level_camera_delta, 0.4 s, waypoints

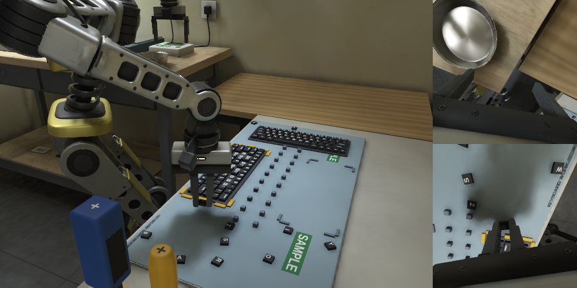R -29 410 603, 0 100 -1, -100 0 1, 16. L -174 217 1403, 0 100 0, 98 0 -19, 110. Base. Camera 452, 0 43 90, 100 0 0

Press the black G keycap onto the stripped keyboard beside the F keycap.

R553500645500538500499 L500500500 B500500500
